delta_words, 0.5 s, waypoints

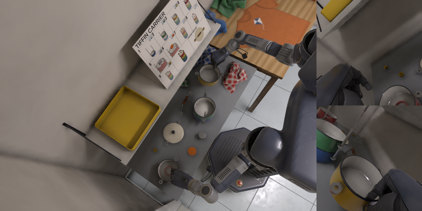R 183 1370 745, -27 95 -14, -85 -31 -43, 0, tips 12 40 125, 17 50 125, 6 45 63, -10 43 56, -22 42 51. L -67 1280 84, -27 95 14, 84 30 -45, 24, tips 15 -20 125, 15 -74 126, 6 -43 74, -10 -40 66, -21 -39 60. Base. Camera 1484, -12 93 34, 99 13 0

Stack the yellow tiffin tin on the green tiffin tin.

R up 1 tipaway 0t513532484i505473486m500500500r500500500l500500500 L up 1 close 1t500500500i500501500m500500500r500499499l500500500 B500500500
